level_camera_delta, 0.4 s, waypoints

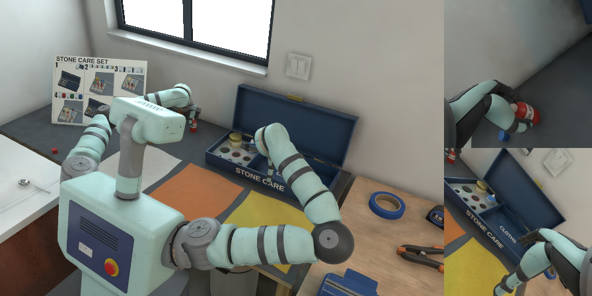R 185 677 843, 0 100 0, 54 0 84, 81, tips 13 -10 103, 18 89 104, 3 90 105. L -102 806 1336, 0 100 0, -30 0 -96, 33, tips 13 -15 105, 17 -62 105, 3 -60 106. Base. Camera 849, 2 57 82, 100 -3 0

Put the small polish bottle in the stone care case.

R501501500500500500500 L500500500499501501477t500496500i500509500m500509500 B501501500
